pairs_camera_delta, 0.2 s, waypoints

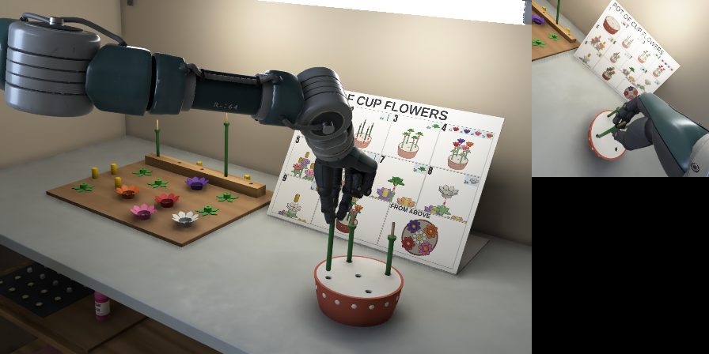R 102 54 958, -3 93 37, 51 -30 81, 5, tips 15 37 124, 24 59 126, 6 57 125, -10 43 56, -22 42 51. Base. Camera 543, 3 -94 -34

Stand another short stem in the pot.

position x=+0 y=+2 z=+1 rotation rx=+0.9 ry=+0.0 rz=+0.1 grip=-5 thumb thumb_x=+1 thumb_y=+10 thumb_z=-3 index index_x=-1 index_y=-7 index_z=-2 middle middle_x=+1 middle_y=-5 middle_z=-2 ring ring_x=+0 ring_y=+0 ring_z=+0 little little_x=+0 little_y=+0 little_z=+0
